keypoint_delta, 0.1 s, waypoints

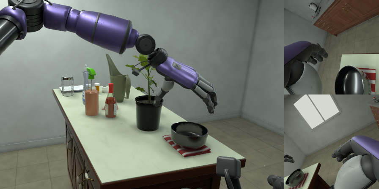R 200 313 411, -18 37 91, 98 0 20, 168, tips 26 -19 216, 37 182 218, 7 183 219, -22 184 213, -49 181 180. L 202 349 1036, 18 92 34, -93 5 35, 168, tips 26 43 202, 37 -207 202, 7 -207 202, -22 -208 196, -49 -204 162. Camera 555, 1 28 96, 100 -4 0

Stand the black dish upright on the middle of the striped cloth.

done
